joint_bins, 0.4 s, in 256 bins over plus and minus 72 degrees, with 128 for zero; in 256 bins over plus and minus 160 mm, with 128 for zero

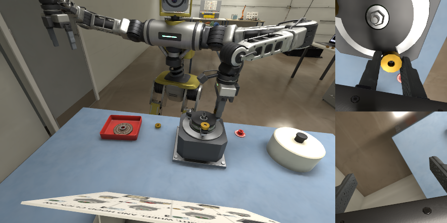R joints 131 79 -103 102 -76 115 -151, 351 -420 332, 0 0 -100, 7 100 0, 110. L joints 122 71 -124 123 96 -81 152, 357 298 169, 0 0 -100, -97 -23 0, 29. Torso joints 395. Base. Camera 875 290 498, -77 -29 -57, -37 93 2

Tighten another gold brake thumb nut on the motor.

128 128 128 128 128 128 128 255 127 128 129 128 128 128 118 46 128 128 128 128
